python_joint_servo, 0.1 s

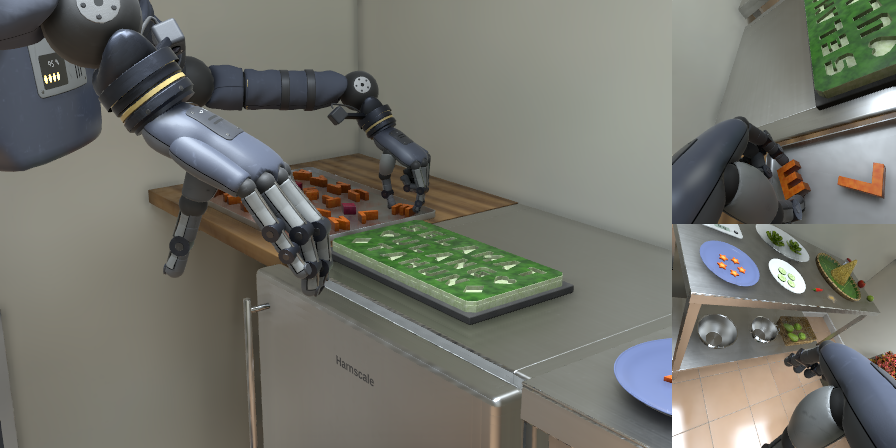R joints -6 104 2 122 75 -49 43, 473 -386 252, 0 0 -100, 100 0 0, 96, tips 15 -12 123, 21 106 124, 4 106 125, -13 107 122, -28 104 102. L joints 0 57 9 69 85 -61 -52, 462 586 24, 0 0 -100, -93 36 0, 20, tips 15 -22 124, 15 -71 125, 6 -43 74, -10 -40 66, -21 -39 60. Torso joints 773. Base. Camera 696 -1068 510, -20 93 -30, 98 21 -2
right.servo_j([-0.104, 1.811, 0.036, 2.123, 1.310, -0.864, 0.748])
right.gripper.move(0.096)
right.move_thumb(0.015, -0.012, 0.123)
right.move_index(0.021, 0.106, 0.124)
right.move_middle(0.004, 0.106, 0.125)
right.move_ring(-0.013, 0.107, 0.122)
right.move_little(-0.028, 0.104, 0.102)
left.servo_j([0.002, 1.003, 0.163, 1.212, 1.476, -1.064, -0.902])
left.gripper.move(0.020)
left.move_thumb(0.015, -0.022, 0.124)
left.move_index(0.015, -0.071, 0.125)
left.move_middle(0.006, -0.043, 0.074)
left.move_ring(-0.010, -0.040, 0.066)
left.move_little(-0.021, -0.039, 0.060)
torso.move(0.773)
base.move(0.000, 0.000, 0.000)

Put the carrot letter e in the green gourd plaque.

right.servo_j([-0.103, 1.811, 0.035, 2.123, 1.310, -0.864, 0.748])
left.servo_j([-0.006, 1.013, 0.172, 1.228, 1.479, -1.071, -0.888])
left.gripper.move(0.016)
left.move_thumb(0.016, -0.024, 0.124)
left.move_index(0.015, -0.069, 0.125)
left.move_middle(0.006, -0.044, 0.075)
left.move_ring(-0.009, -0.040, 0.066)
left.move_little(-0.021, -0.040, 0.060)
